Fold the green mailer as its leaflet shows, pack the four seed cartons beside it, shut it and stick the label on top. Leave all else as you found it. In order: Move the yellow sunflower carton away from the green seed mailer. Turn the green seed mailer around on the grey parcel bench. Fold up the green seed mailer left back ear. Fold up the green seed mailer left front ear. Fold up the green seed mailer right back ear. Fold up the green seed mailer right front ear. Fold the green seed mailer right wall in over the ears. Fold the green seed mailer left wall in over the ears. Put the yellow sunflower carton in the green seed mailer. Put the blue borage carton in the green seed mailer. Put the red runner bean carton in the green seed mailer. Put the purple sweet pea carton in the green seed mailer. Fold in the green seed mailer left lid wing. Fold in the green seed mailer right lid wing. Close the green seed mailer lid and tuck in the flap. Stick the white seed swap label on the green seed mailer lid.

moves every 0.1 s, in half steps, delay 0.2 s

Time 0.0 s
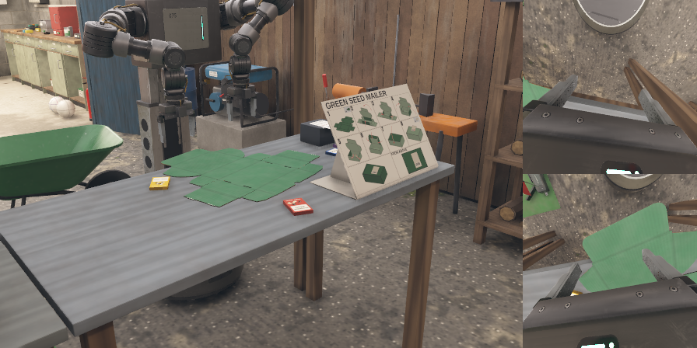C520 R424619684500600500575500566110e371530665 L478619758500600500575500566110e517504772

hold
R500496500 L500496500
R500486500e500486500 L500486500e500486500
R500472500e500472500 L500472500e500472500
R500458500e500458500 L500458502e500458500
R500446502e500450500 L500448502e500448502
R500446502e500450500 L500446502e502448502
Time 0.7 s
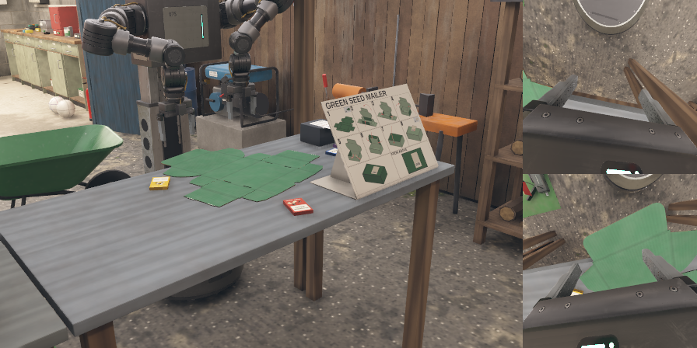C520 R424616684500600500575500566110e371525665 L478616758500600500575500566110e517498772

R500448500e500452500 L500448500e502450502
R500452500e500454500 L500452500e500452500
R500454500e500454500 L500456498e500454500
R500460500e500458500 L500458500e500458500
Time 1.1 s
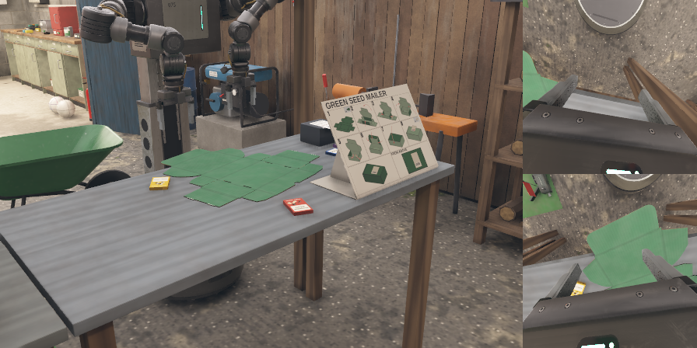C520 R424605684500600500575500566110e370515665 L478605758500600500575500566110e517488772

R500458500e500458500 L500458500e500458500
R500458502e500458500 L500458500e500458500
R500458502e500458500 L500458500e500458500
R500460500e500460500 L500460500e500460500
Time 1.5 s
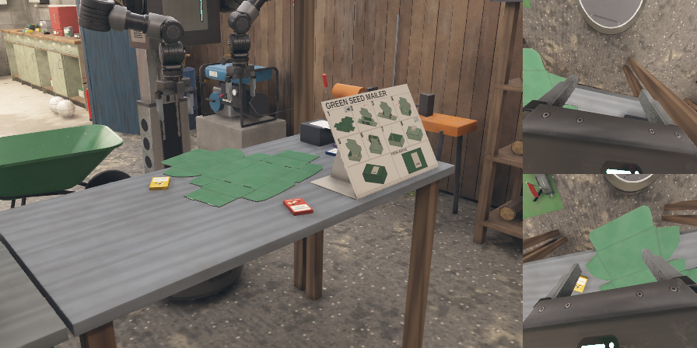C520 R424598684500600500575500566110e371509665 L478598758500600500575500566110e517482772

R500460500e500462500 L500460502e500460500
R500460500e500462500 L500460500e500462500
R500462500e500462500 L500462500e500462500
R500470500e502466500 L500470500e500470498
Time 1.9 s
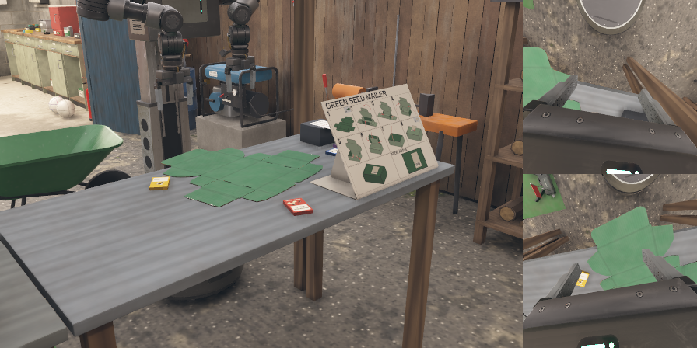C520 R424589684500600500575500566110e370499665 L478589758500600500575500566110e517472772

R500482500e502476500 L500482502e501480496
hold
hold
hold
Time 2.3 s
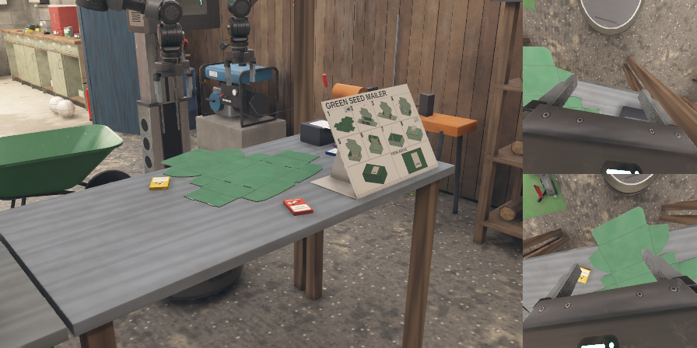C520 R424583684500600500575500566110e371494665 L478583758500600500575500566110e517468772

hold
hold
R500498502
Re506480499
Re514466500
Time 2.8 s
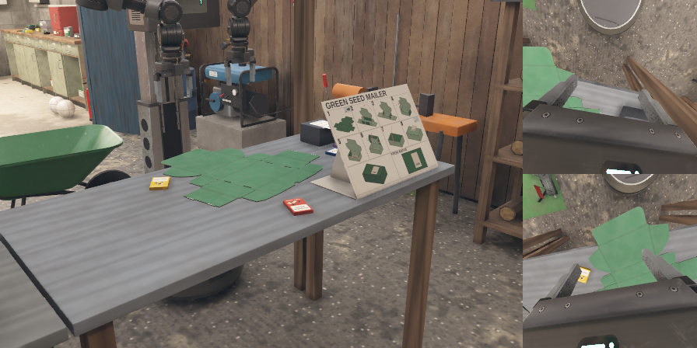C520 R424584684500600500575500566110e371494665 L478584758500600500575500566110e517468772

Re516456498
Re514458500
R501504504498498498470e516466502
R510506514495496493500
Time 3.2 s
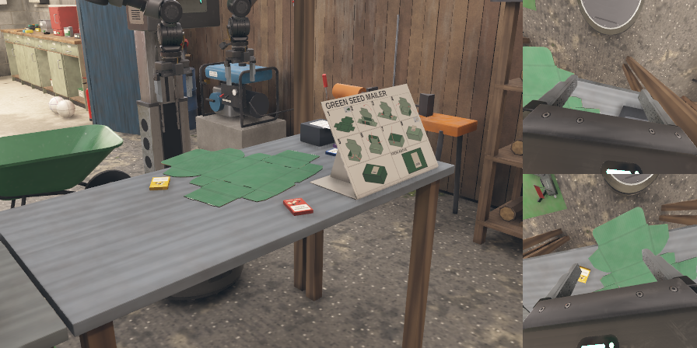C520 R424583684500600500575500566110e373489665 L478583758500600500575500566110e517467772

R515516524490492486500
R521522533484490482500
R526530542481486477500
R535534552478484471500
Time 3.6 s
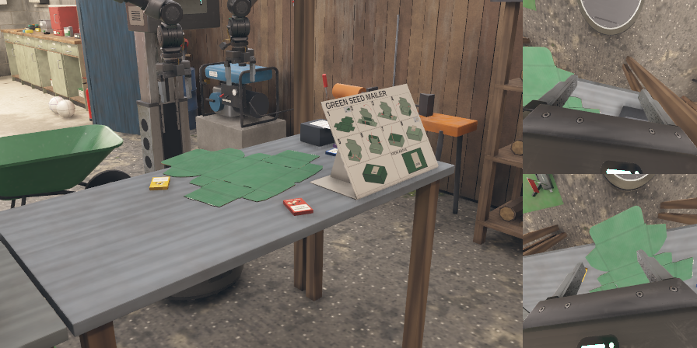C520 R425585687504600496573499568086e375486666 L478583758500600500575500566110e517468772

R538538556476482468500
R538540560475482466500
R538540560475482466500
R540540560475480466500e501596520
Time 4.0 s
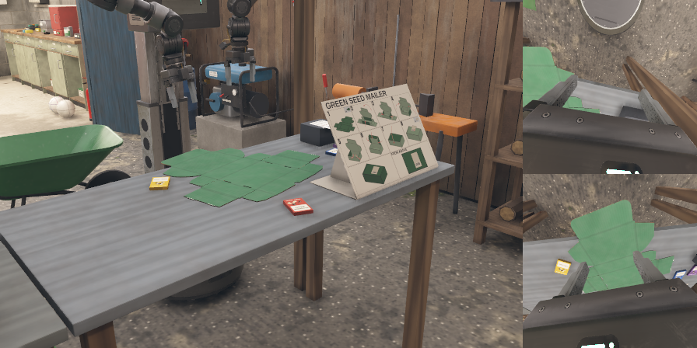C520 R432592696523596484565497576080e379495667 L478583758500600500575500566110e517468772

R535534554478482471500
R523524536485488480500
R511514520490494486500
R515508522494494489500
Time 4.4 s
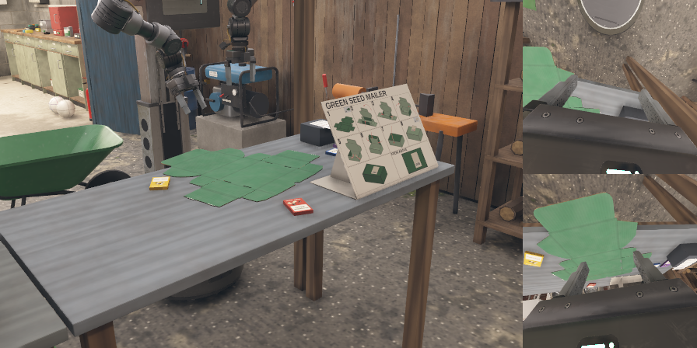C520 R440600708546585473554497584080e381513670 L478583758500600500575500566110e517467772

R513508520494494489500
R514506514493494491500e473544516
R511506506491496491500e485548520
R511506508491496491500e502552527
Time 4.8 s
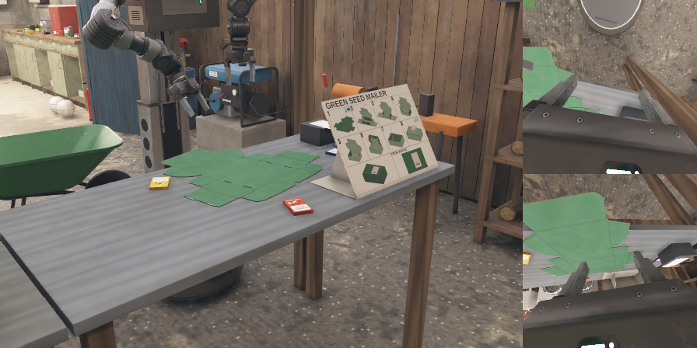C520 R442603713553580471550498586080e372524673 L478583758500600500575500566110e517468772

R509506505493496491500e512548528
hold
R505502495496498497500
hold
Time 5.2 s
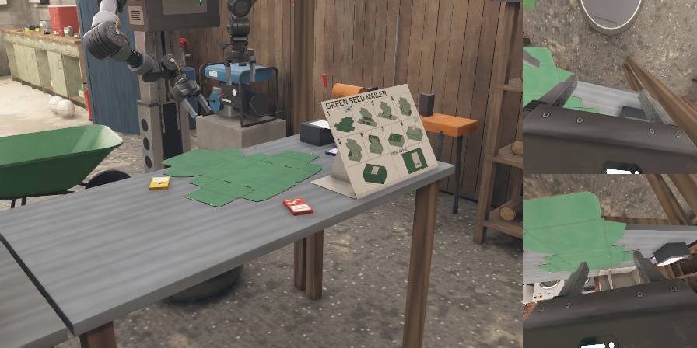C520 R443604715558575469548499588080e372534678 L478583758500600500575500566110e517468772

R502500498
hold
hold
hold
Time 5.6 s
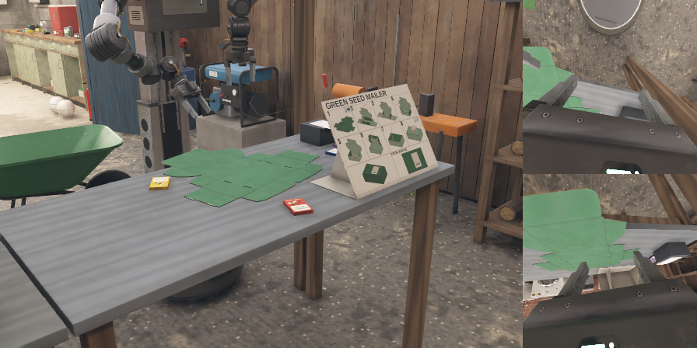C520 R444604714559575468547500588080e372534678 L478583758500600500575500566110e517468772

Re476518509
Re448538521
Re431548528
Re430550534
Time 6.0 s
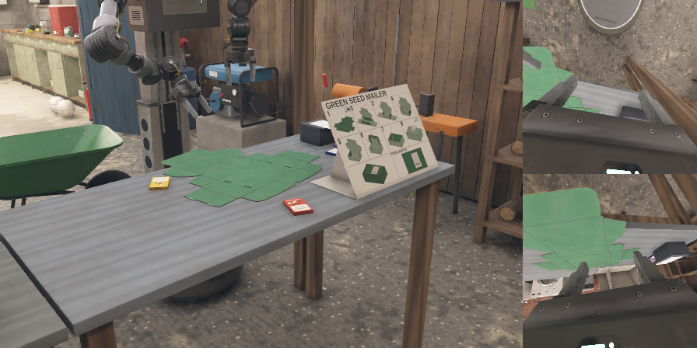C520 R444604715559575468548500588080e367537679 L478584758500600500575500566110e517468772

Re434548539
R502500500500500498500e439548544
Re443546546
Re448546551
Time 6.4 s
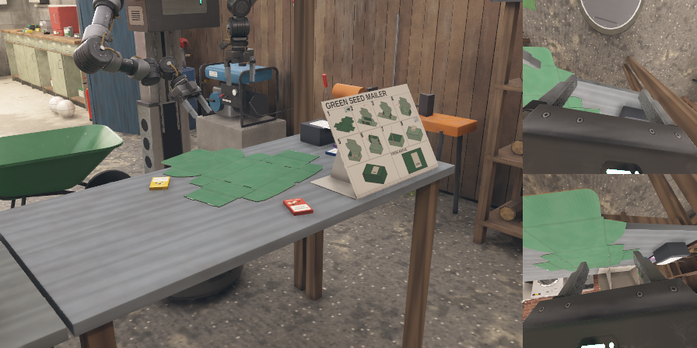C520 R444604714559574468548500588080e354547687 L478583758500600500575500566110e517467772

Re452544554 L500500500
Re453544558
Re459544563
Re462544567
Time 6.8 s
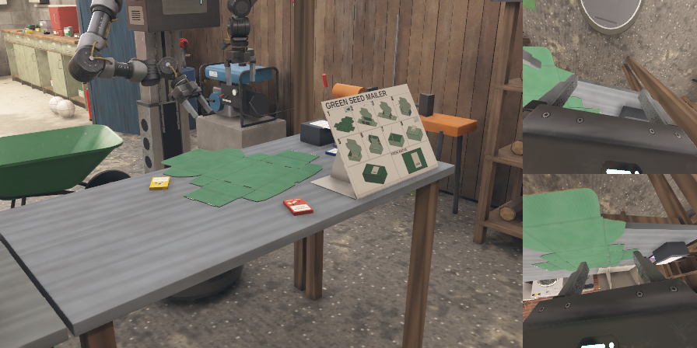C520 R444604714559574468548500588080e347553694 L478583758500600500575500566110e517468772

R500498500e465542572
Re471542575
Re474542581
Re479540586
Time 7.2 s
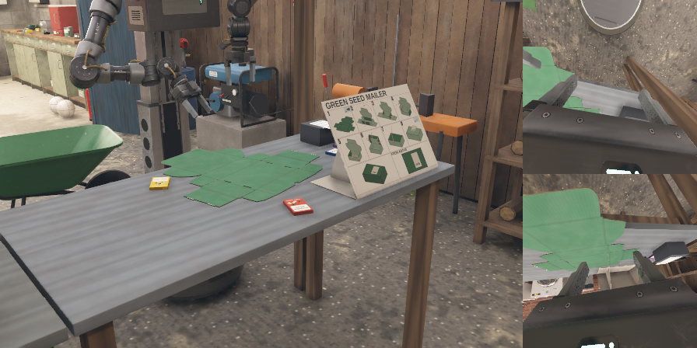C520 R444604714559574468547500588080e339562707 L478583758500600500575500566110e517468772

R500500498e485538591
Re492536596
Re499534601
Re507532606
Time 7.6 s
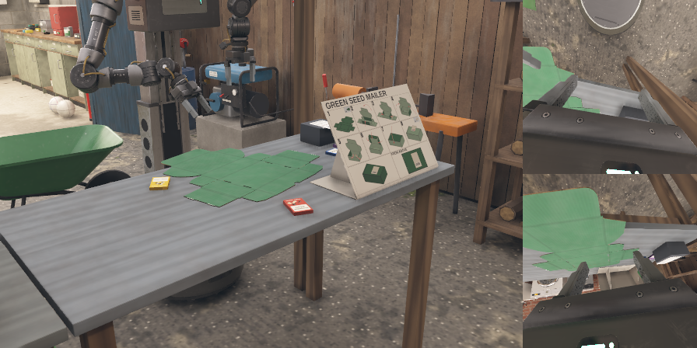C520 R444604714559574468547500588080e335570724 L478583758500600500575500566110e517468772

Re512526597
hold
hold
hold
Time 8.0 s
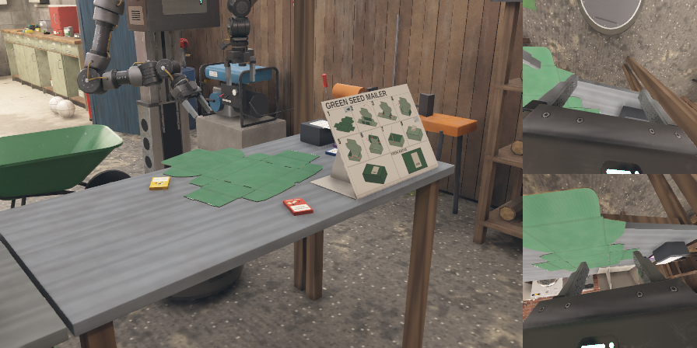C520 R444604715559574468547500588080e336576745 L478583758500600500575500566110e517468772

hold
hold
hold
B500500496
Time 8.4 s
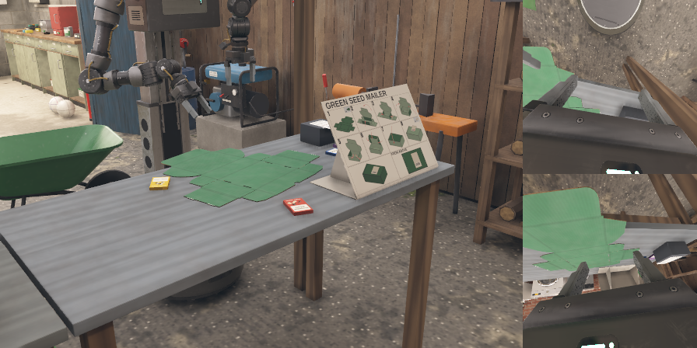C520 R444604714559574468548500588080e336576745 L478583758500600500575500566110e517468772

B500500489
R498500500 B500500479
L498500498 B500500470
B500500462
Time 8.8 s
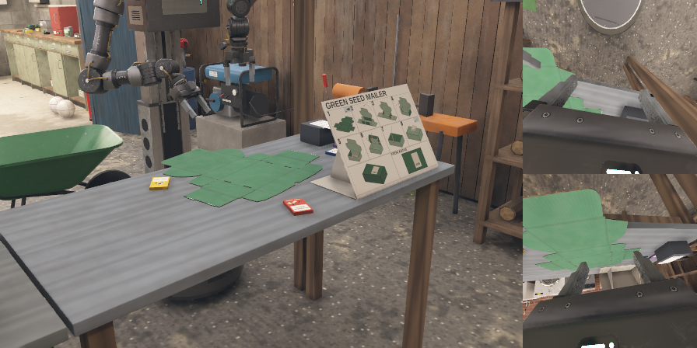C520 R441604713558574466550500586080e334576747 L476583756500600500577500564110e515468768

R498500500 B500500454
R498500500 B500500448
B500500441
R498500500 L498500500 B500500435
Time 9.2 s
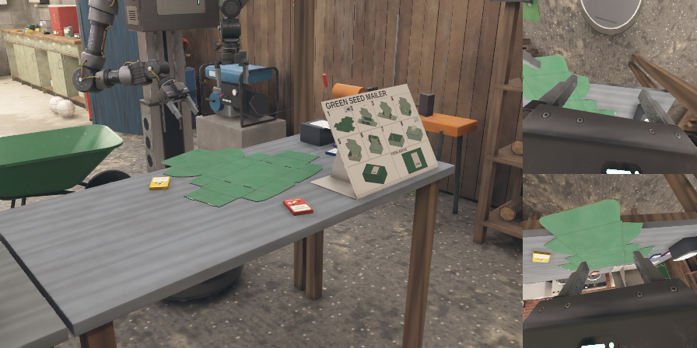C520 R426604708553574459562500579080e325576757 L467583746500600500585500553110e508468753

B500500430
B500500426
B500500422
B500500420
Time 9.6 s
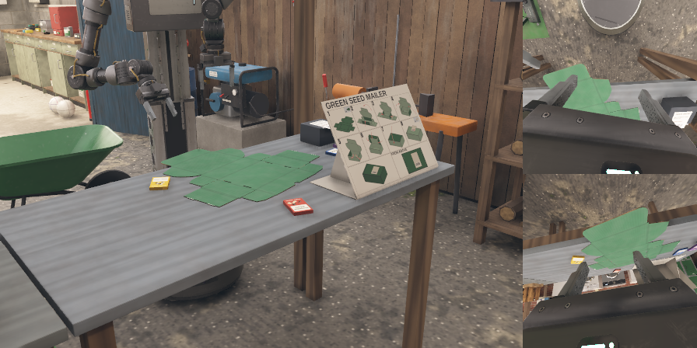C520 R406604705545574450575500566080e316576769 L453584735500600500593500537110e497468737

L500498500 B500500419
B500500419
R500500500500502500500 B500500420
B500500420
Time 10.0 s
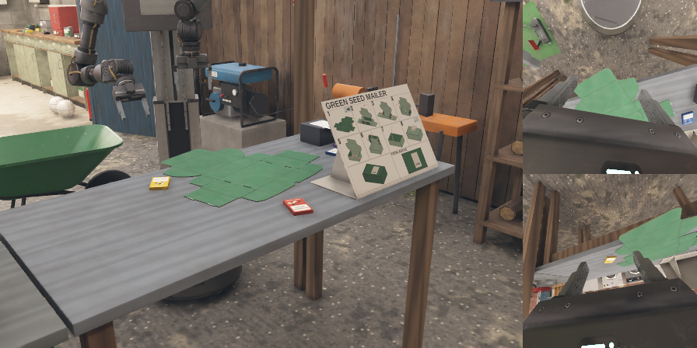C520 R379604707531574441589500546080e308576791 L432583724500600500599500513110e475468716

R500500502 B500500423
B500500427
B500500431
B500500436
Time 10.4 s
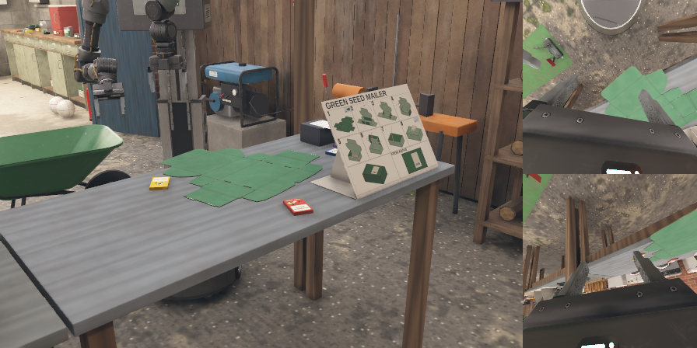C520 R351604717514574434598500521080e305576819 L407583719500600500599500487110e443467699

B500500442
B500500449
R502498498 L502500500 B500500457
B500500465
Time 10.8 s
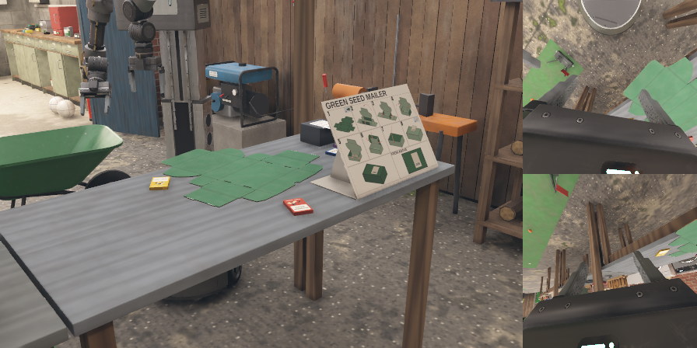C520 R336604726503574433600500504080e306576833 L391583719500600500596500471110e425467694

B500500472
B500500481
R502500500500498500500 L502500500 B500500490
R502500498
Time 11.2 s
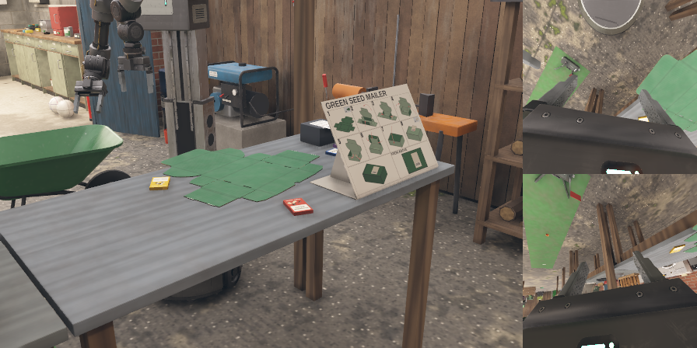C520 R327604733496574433600500494080e309576844 L381583721500600500592500461110e410467692

hold
L502500498
hold
hold
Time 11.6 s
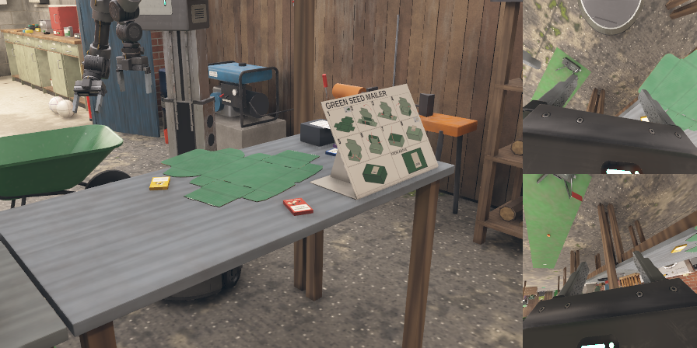C520 R326604734496574433600500494080e309576845 L380583721500600500592500460110e409468692

hold
hold
B506500499
B515500498
B526500497
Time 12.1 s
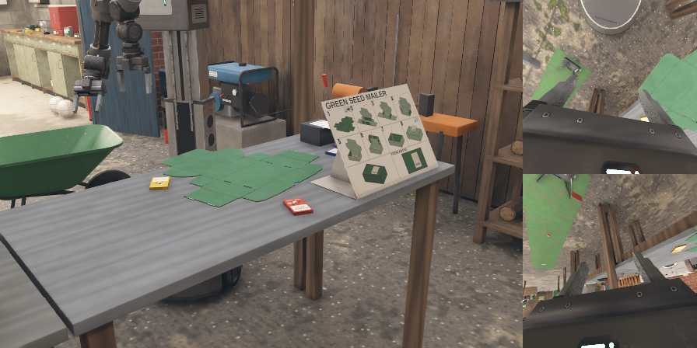C520 R326604734496574433600500494080e309576845 L381583721500600500592500460110e410468692

B536500496
B546500495
B553500495
B558500494
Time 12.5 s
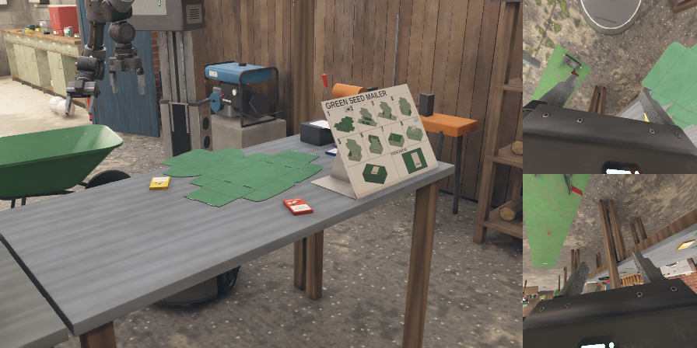C520 R321604723495574433600500493080e305576836 L375583710500600499591500459110e404467682

B563500493
B566499492
B567499492
B566500494
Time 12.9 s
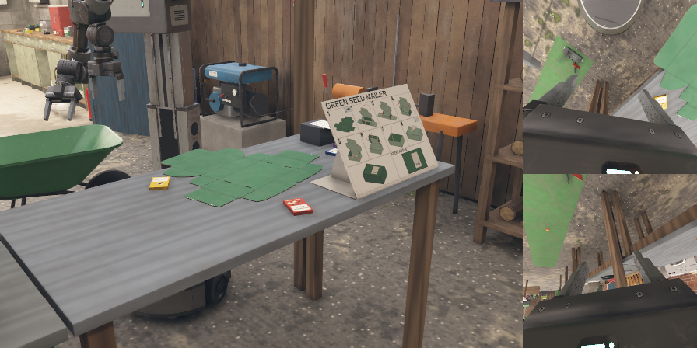C520 R306604697494574433600500491080e292576809 L360583683500600500590500457110e388467653

B563500495
B558500493
B551500494
B542500496
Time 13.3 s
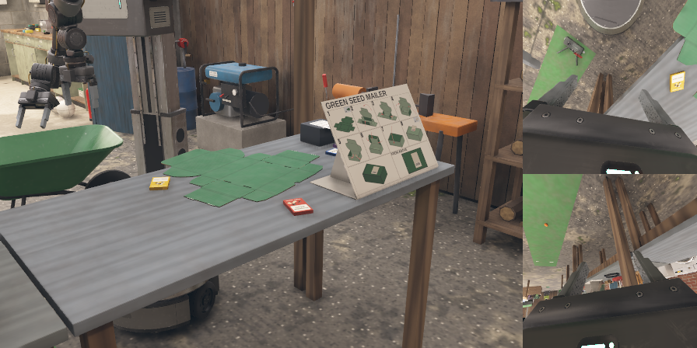C520 R294605676493574433599500489080e283576791 L348584661500600500590500456110e377467633

B533500496
B524500497
B513500499
B503500502
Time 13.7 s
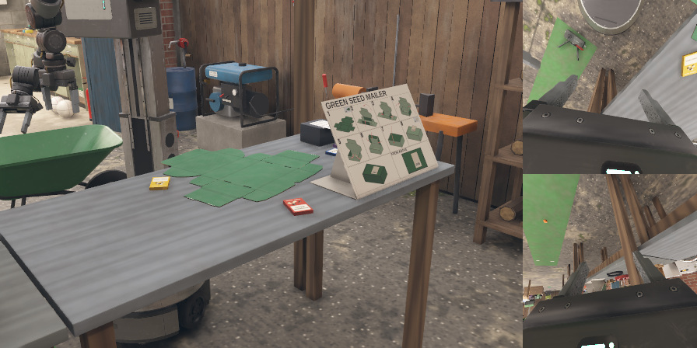C520 R285605662492574434599500488080e276576775 L339584646500600500589500455110e367468616

B500500509
B499500519
B499500528
B500500537
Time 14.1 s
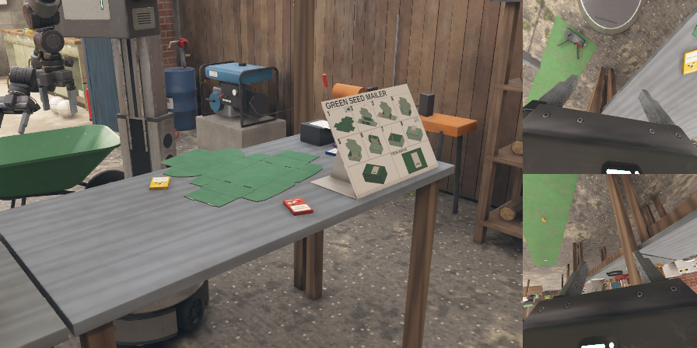C520 R287604659494574433600500490080e273576770 L340583644500600500590500457110e368467614

L503502496 B501500545
R503500496 B500500552
B499500559
B500500566
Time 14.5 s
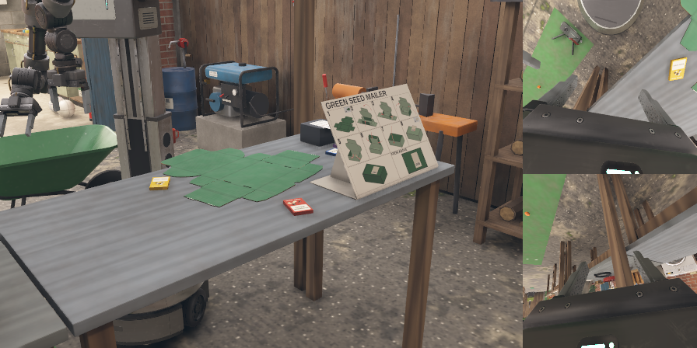C520 R296604650501574433600500501080e271576762 L351584641500600500594500467110e379468614

B500500571
L502500498 B500500575
B500500578
B500500579
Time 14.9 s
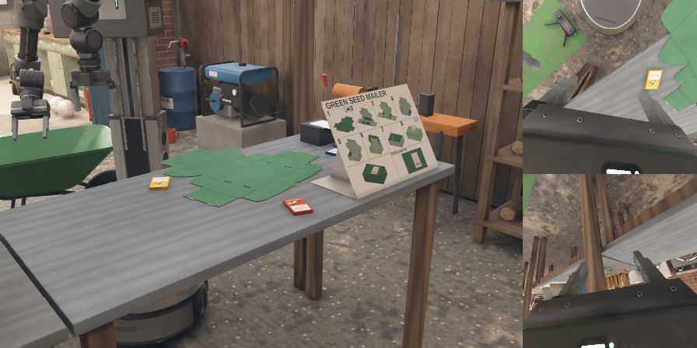C520 R315604638515574434598500522080e268576743 L371583642500600500599500487110e403468620

B500500579
B500500580
B500500579
B500500577
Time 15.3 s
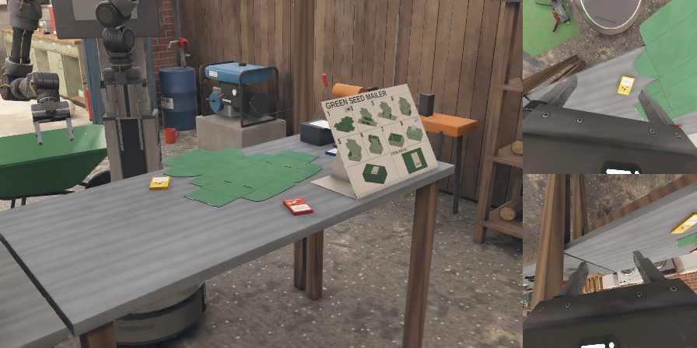C520 R344604629532574441588500547080e271576714 L397583647500600500599500514110e437468637

B500500573
B500500568
B500500563
B500500557
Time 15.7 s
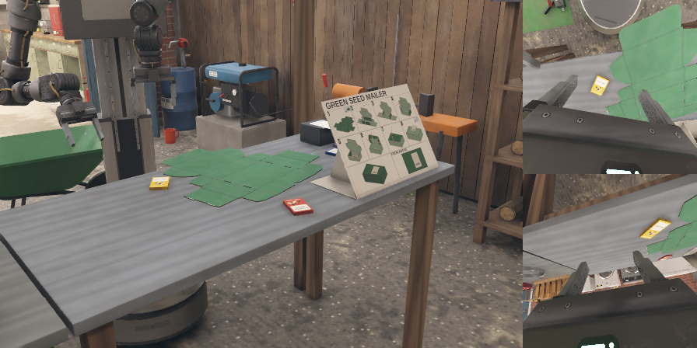C520 R366604627543574449577500564080e277576699 L415583655500600500594500534110e453468651

L498500500 B500500550
B500500541
B500500533
R498500500 B500500524
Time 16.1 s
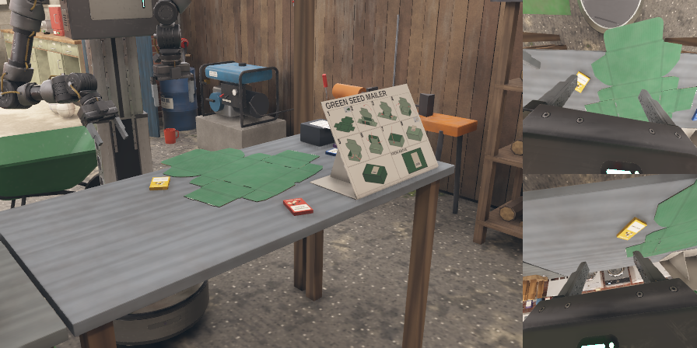C520 R386604630552574457564500577080e287576681 L429583666500600500587500550110e469468672

B500500516
R496500499 L498500498
hold
hold
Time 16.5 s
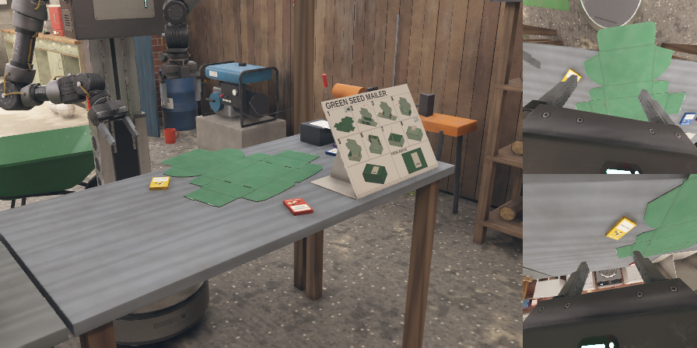C520 R392604631554574460560500580080e289576677 L432583669500600500584500555110e472468677

hold
hold
hold
hold
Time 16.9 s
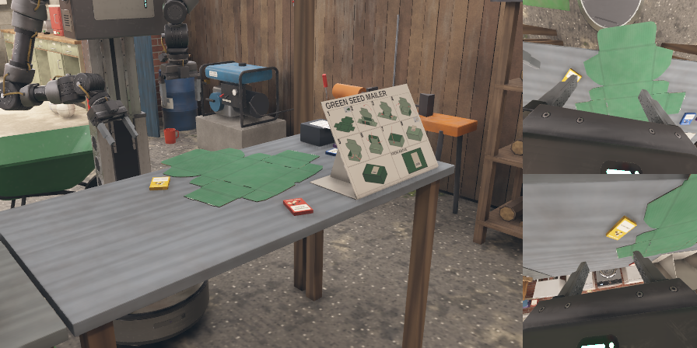C520 R391604631554574460560500580080e289576678 L432584669500600500584500554110e472468677

L501498494498498500500
L501494478493494503500
L503488454487488504500e521504511
L508480428481480507500e536506519
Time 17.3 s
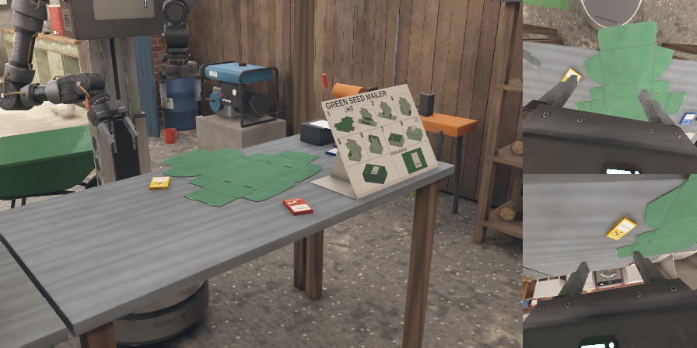C520 R391604631554574460560500580080e289576678 L432583668500600499583501555110e472468677

L520470404474472510500e545510527
L538456380468464512500e557508537
L558440363464456513500e566512546
L588422355458448514500e571512555
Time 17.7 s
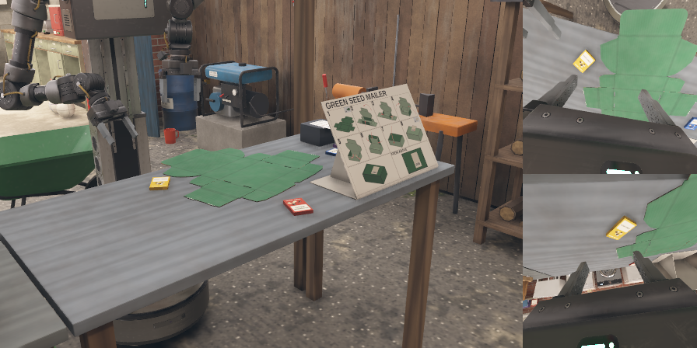C520 R391604631554574460560500580080e289576678 L434579653496599484574514566110e478468680

L627402351454438513500e579512568
L670386361452430513500e582514579
L717370382450420513500e584518591
L767356414448412513500e584520603
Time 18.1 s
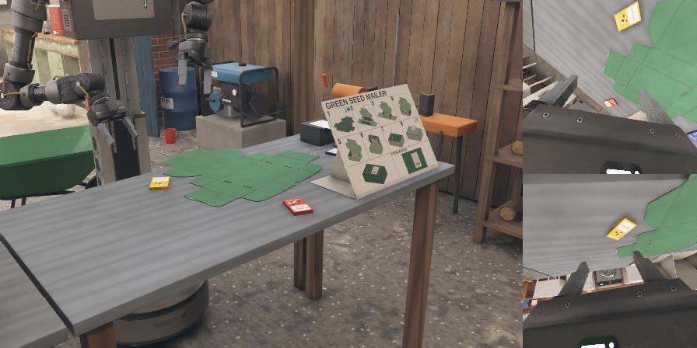C520 R391604631554574460560500580080e289576678 L454562624498590456543540581110e492470691

L812346454445402514500e580528615
L833342502443398518500e571532611
L809350527443402518500e550536590
L742368517443416514500e524540546
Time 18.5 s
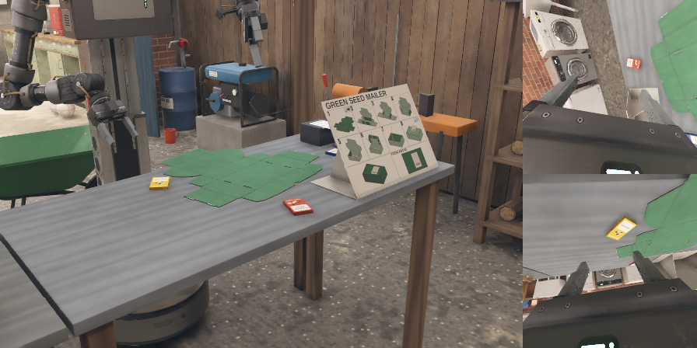C520 R391604631554574460560500580080e289576678 L507534609525571434489569571110e508474710

L678394502448428511500e506546503
L643422503456432510500e493544481
L635450520464432513500e486546472
L625482541473434516500e483544467
